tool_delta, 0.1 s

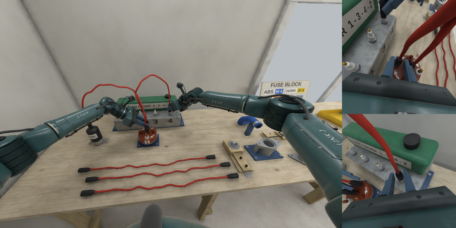R -3 364 582, -55 65 53, 69 -1 72, 24. L -136 399 479, 74 65 18, 23 1 -97, 24. Base. Camera 502, 0 58 82, 100 0 0

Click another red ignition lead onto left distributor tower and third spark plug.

R496500502500500500508 L496500501500500500508 B500500500
